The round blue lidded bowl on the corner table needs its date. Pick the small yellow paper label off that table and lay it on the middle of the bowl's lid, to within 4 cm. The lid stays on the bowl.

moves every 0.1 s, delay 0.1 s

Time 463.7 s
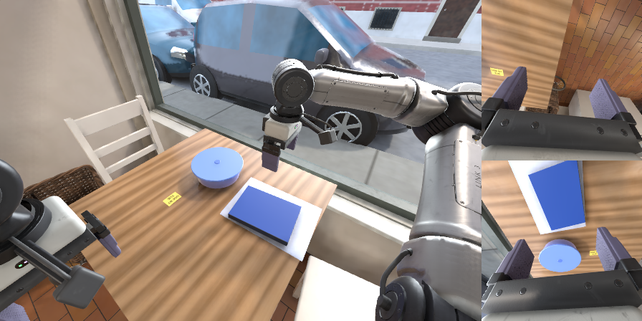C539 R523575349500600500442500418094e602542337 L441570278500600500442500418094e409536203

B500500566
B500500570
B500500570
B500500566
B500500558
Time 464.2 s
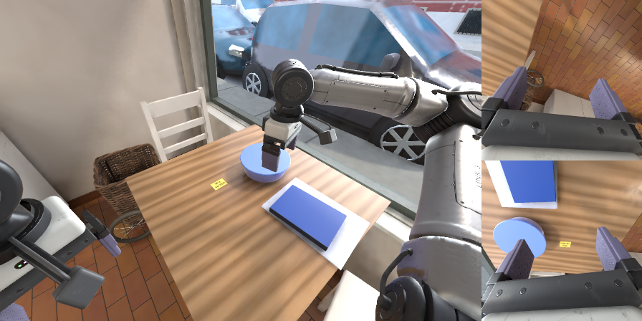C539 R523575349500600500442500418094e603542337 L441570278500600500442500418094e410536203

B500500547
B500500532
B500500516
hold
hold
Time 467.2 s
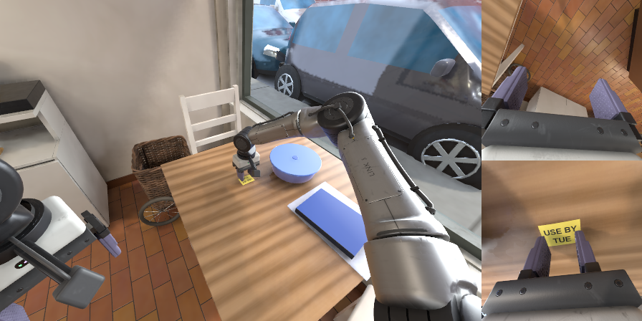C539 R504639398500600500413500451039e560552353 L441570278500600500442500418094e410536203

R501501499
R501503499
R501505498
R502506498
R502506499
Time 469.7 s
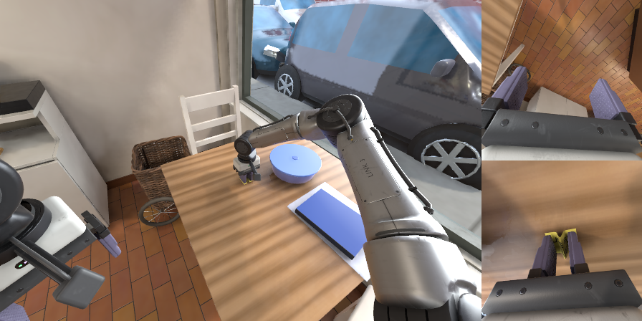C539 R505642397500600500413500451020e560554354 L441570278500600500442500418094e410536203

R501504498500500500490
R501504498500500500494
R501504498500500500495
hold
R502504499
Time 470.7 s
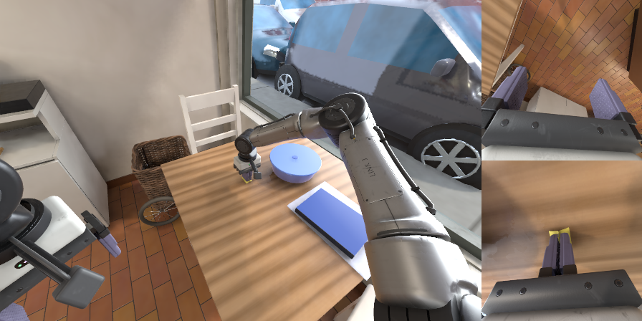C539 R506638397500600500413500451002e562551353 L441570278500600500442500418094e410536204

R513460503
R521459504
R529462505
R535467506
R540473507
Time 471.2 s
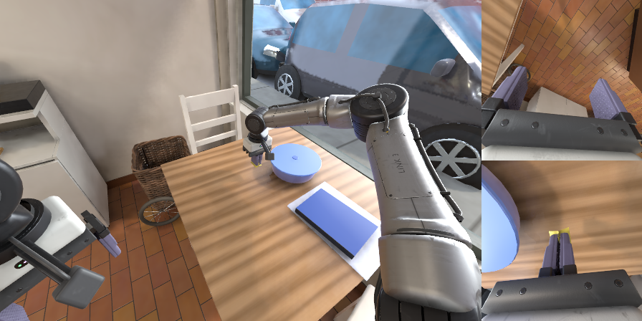C539 R518617399499600501413500451002e578546349 L441570278500600500442500418094e409536203

R543478508499501499500
R546485508
R547492508
R541500507
R534504506e524541495
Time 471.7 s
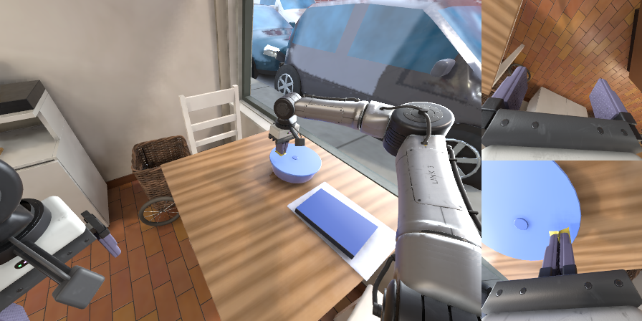C539 R542610403500600500412499452002e598557344 L441570278500600500442500418094e409536203

R529506506e518565496 Le500500500
R525512505e510570496 Le500500500
R522519504e504556495
R518520502e504532494
R508513501e502513497
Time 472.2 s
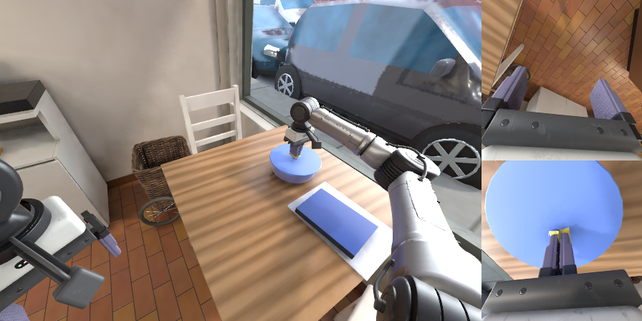C539 R554617405500600499412499452002e604586342 L441570278500600500442500418094e410536204

R502506501e501506498
hold
R500500500
hold
hold
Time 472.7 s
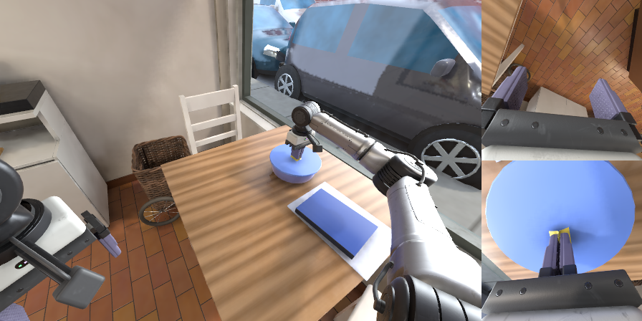C539 R555619405500600500412500452002e604587341 L441570278500600500442500418094e410536203

R500502500
R500505500501499500500
R500506500
R500506500
R500506500
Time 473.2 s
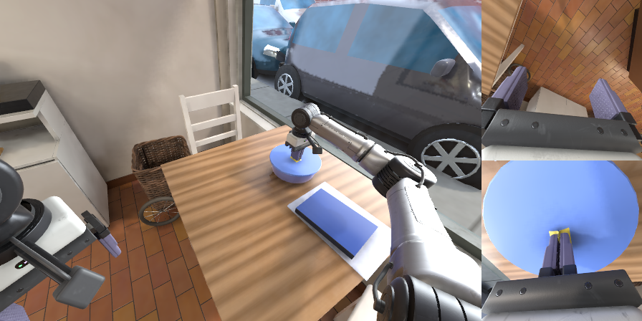C539 R555621405500600501413500451002e604589341 L441570278500600500442500418094e410536204

R500506500
R500506500
R500508500
R500500499
hold
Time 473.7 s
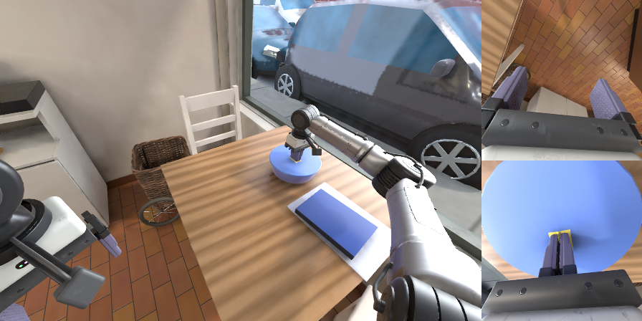C539 R555622405500600500413500451002e604589341 L441570278500600500442500418094e409536203

hold
hold
hold
hold
R500503500
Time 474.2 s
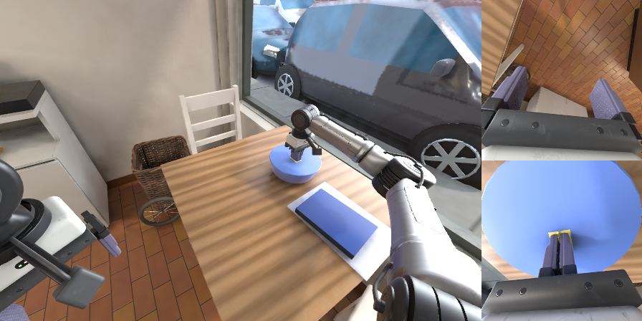C539 R555622405500600500413500451002e604589341 L441570278500600500442500418094e410536203

R500505500500500500534
hold
hold
hold
hold
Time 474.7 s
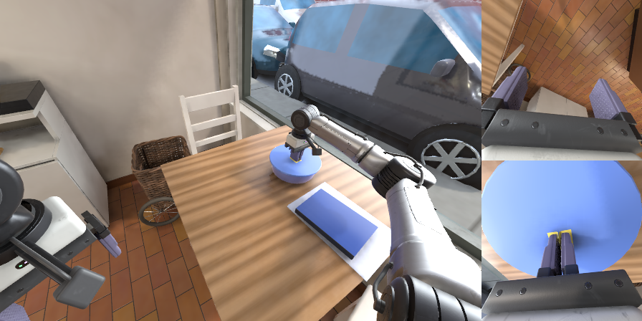C539 R555622405500600501413500451014e604589341 L441570278500600500442500418094e409536203

hold
hold
hold
hold
hold
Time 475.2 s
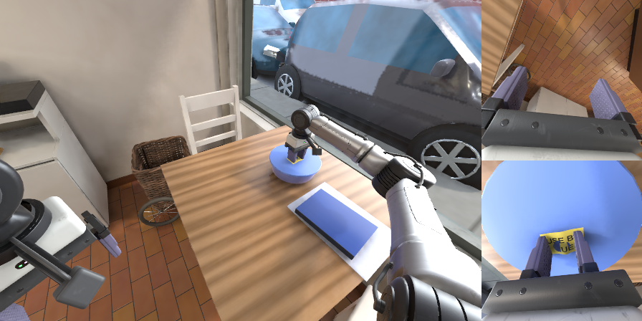C539 R555622405500600501413500451035e604589341 L441570278500600500442500418094e409536203

R500497498
R500486498500500500540
R499469500500500500540
R500456501500500500540
R500451502500500500540
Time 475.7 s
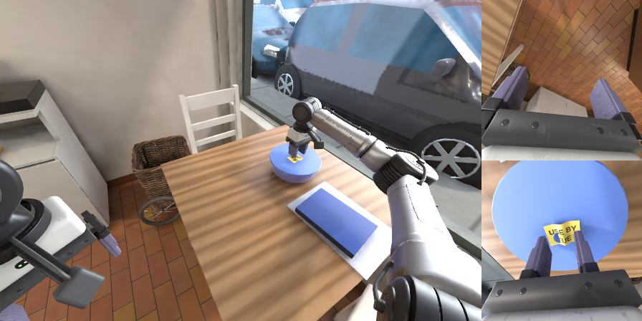C539 R555610405500600500413500451041e603583342 L441570278500600500442500418094e410536204

R500455500500500500540
R500464499500500500540
R500475499500500500535
R500487500
hold
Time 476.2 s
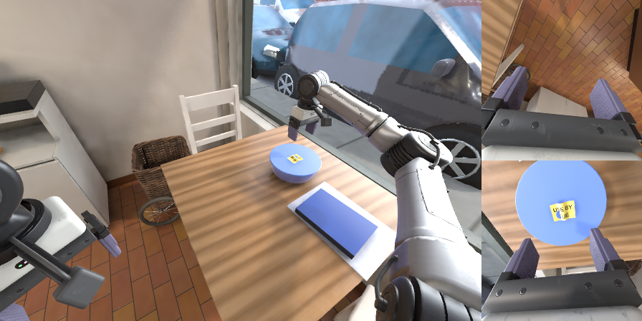C539 R555593405500600500413500451086e603570343 L441570278500600500442500418094e410536203

R500500500
hold
R500500500
hold
hold
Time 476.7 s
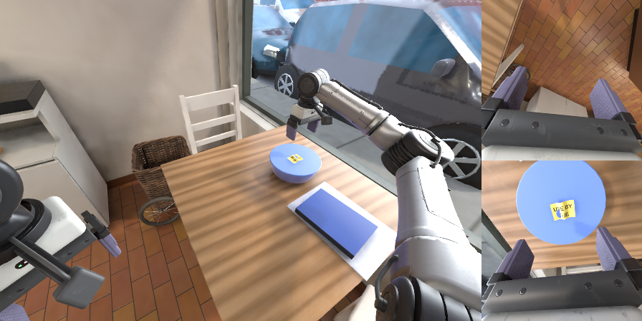C539 R555593405500600500413500451094e603570343 L441570278500600500442500418094e410536203

hold
hold
hold
hold
hold
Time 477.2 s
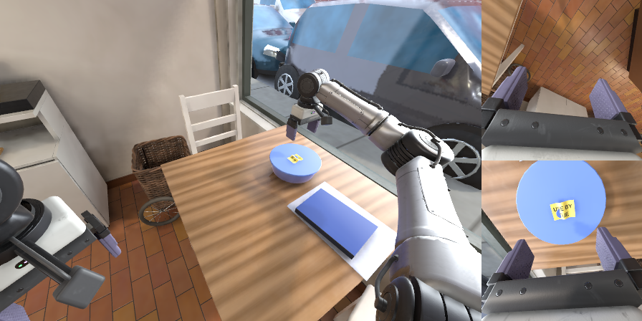C539 R555593405500600500413500451094e603570343 L441570278500600500442500418094e410536203

hold
hold
hold
hold
hold
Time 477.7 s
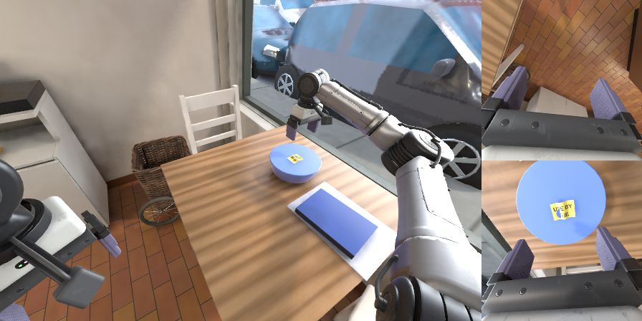C539 R555593405500600500413500451094e603570343 L441570278500600500442500418094e410536203

done
